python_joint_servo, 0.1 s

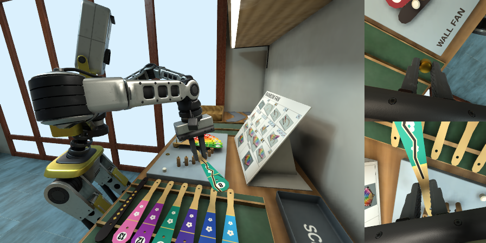R joints 117 60 -114 104 -84 79 -57, 468 -295 934, 18 0 -98, -97 -16 -17, 15. L joints 123 36 -126 92 116 -75 131, 482 198 938, 0 0 -100, -100 6 0, 20. Torso joints 331. Base. Camera 389 -778 1186, 6 96 -27, 100 -7 -4
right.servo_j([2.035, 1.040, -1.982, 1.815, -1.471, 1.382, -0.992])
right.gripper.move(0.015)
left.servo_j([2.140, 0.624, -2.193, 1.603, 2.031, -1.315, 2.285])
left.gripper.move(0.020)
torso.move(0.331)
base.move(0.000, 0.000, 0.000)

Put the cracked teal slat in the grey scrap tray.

right.servo_j([2.035, 1.119, -1.985, 1.765, -1.516, 1.387, -0.946])
right.gripper.move(0.000)
left.gripper.move(0.000)
